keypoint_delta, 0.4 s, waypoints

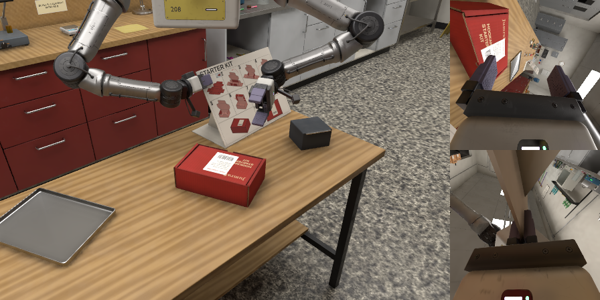R -67 512 1297, 69 0 72, -63 50 60, 3. L 99 515 1045, -36 37 -85, -15 -93 -34, 94. Base. Camera 740, 0 53 85, 100 0 0

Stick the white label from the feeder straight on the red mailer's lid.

R476500489503502495510498491 L500500500 B500500500
